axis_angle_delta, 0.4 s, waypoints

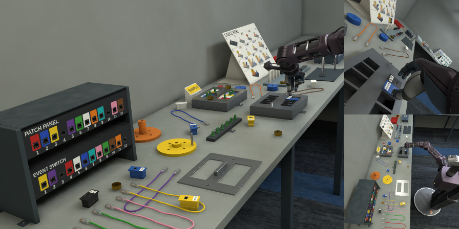R 569 -525 77, 1 -12 -99, 16 -98 12, 35, tips 13 15 105, 19 63 105, 5 63 105, -9 34 55, -18 33 49. Base. Camera -167 910 529, 67 -67 -32, -72 -69 -8

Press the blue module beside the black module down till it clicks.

position: 0.0 -1.6 -2.0; rotation: -0.99 -0.12 0.02 3.9; thumb: 0.0 0.0 0.0; index: 0.0 0.0 0.0; middle: 0.0 0.0 0.0; ring: 0.0 0.0 0.0; little: 0.1 0.0 0.1
base: 0.0 0.0 0.0
